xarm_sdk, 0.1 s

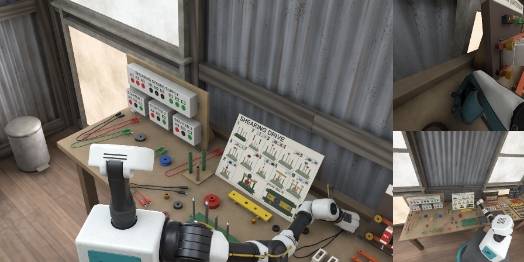R 515 -718 0, 48 -6 -87, -8 -100 3, 2, tips 18 34 107, 19 56 108, 6 46 65, -10 42 56, -22 41 51. Base. Camera -679 -311 1271, 80 13 -59, 16 -99 0
arm.set_servo_cartesian([515.2, -718.0, 0.1, 178.3, -28.9, -3.6])
arm.set_gripper_position(21)
arm.move_thumb(18.1, 33.6, 106.7)
arm.move_index(18.5, 56.4, 107.7)
arm.move_middle(6.2, 45.6, 64.8)
arm.move_ring(-10.3, 41.7, 56.5)
arm.move_little(-21.9, 41.4, 51.2)
base.move(0.0, 0.0, 0.0)

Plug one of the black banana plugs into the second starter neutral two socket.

arm.set_servo_cartesian([513.9, -714.5, -10.7, 179.7, -28.9, -4.6])
arm.set_gripper_position(0)
arm.move_thumb(18.7, 43.5, 101.3)
arm.move_index(20.0, 47.6, 102.7)
arm.move_middle(6.0, 44.5, 63.3)
arm.move_ring(-10.2, 43.6, 55.6)
arm.move_little(-21.2, 40.6, 51.6)
